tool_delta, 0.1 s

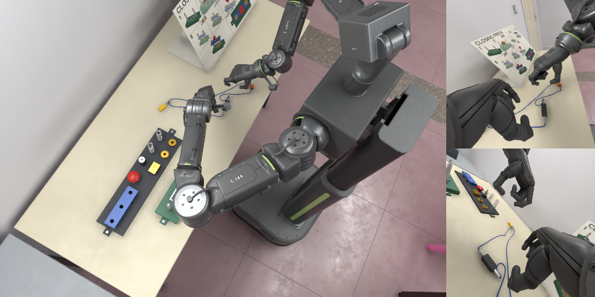R 135 1197 684, -25 97 -7, -97 -25 2, 21, tips 13 16 91, 13 63 92, 6 37 62, -8 34 55, -18 32 50. L 63 1145 592, 37 93 8, 21 0 -98, 16, tips 14 -19 90, 14 -60 92, 6 -36 62, -8 -34 55, -18 -33 50. Base. Camera 1292, 7 94 35, 100 -8 0

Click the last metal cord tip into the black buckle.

R483494466514521498499t500500500i500499499m500500500r500500499l500500500 L500500500500500500501t499500500i500500500m500500500r500500500l500500499 B500500500
